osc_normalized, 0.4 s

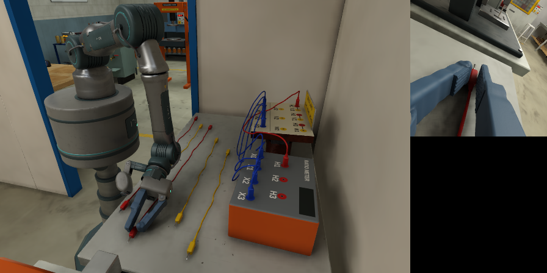R 298 -549 21, -26 -89 -36, -96 21 16, 13. Base. Camera 503 -1032 532, -2 89 -46, 100 1 -2

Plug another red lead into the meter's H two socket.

[0.001, -0.001, 0.028, -0.002, 0.002, -0.013, 1.00, 0.000, 0.000, 0.000]
